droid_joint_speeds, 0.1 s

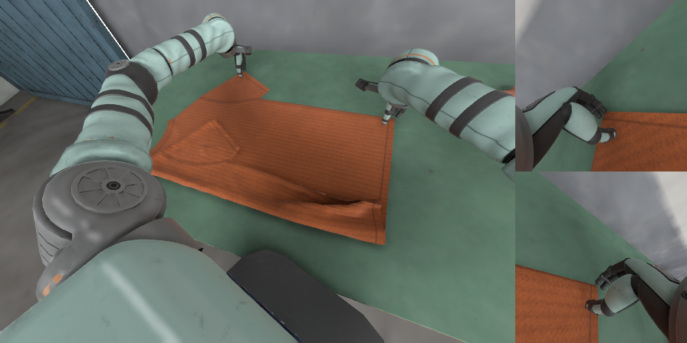R joints 96 12 -77 51 74 -87 107, 666 46 28, 0 0 -100, 97 -25 0, 30, tips 13 18 105, 18 60 105, 4 61 105. L joints 62 74 -51 59 82 -59 53, 642 563 28, 0 0 -100, -87 -50 0, 29, tips 12 -19 105, 18 -60 106, 3 -61 105. Torso joints 169. Base. Head 38 50. Camera 167 50 466, 32 39 -86, 60 -79 -14

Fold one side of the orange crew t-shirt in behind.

[0.00, -0.06, 0.00, -0.11, 0.00, -0.01, 0.03, 0.62, 0.000, 0.000, 0.000, 0.000, 0.000, 0.000, 0.000, 0.000, 0.000, -0.01, -0.01, 0.00, -0.03, -0.01, 0.03, -0.04, 0.63, 0.000, 0.000, 0.000, 0.000, 0.000, 0.000, 0.000, 0.000, 0.000, 0.000, 0.000, 0.000, 0.00, 0.00, 0.00]
